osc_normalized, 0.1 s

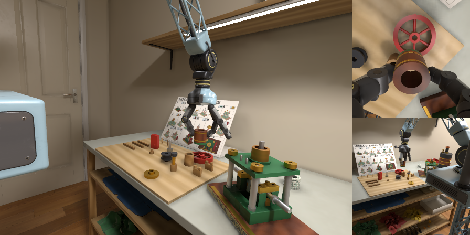R 706 34 941, 2 -2 -100, 51 -86 3, 42, tips 0 -34 175, 30 108 170, 0 31 178, -30 106 171. Camera 132 -349 1096, 73 66 -15, 68 -74 5

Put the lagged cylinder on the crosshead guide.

[-0.068, -0.132, 0.081, 0.002, -0.006, -0.013, 0.65, 0.000, 0.000, 0.000, 0.000, 0.000, 0.000, 0.000, 0.000, 0.000, 0.000, 0.000, 0.000]
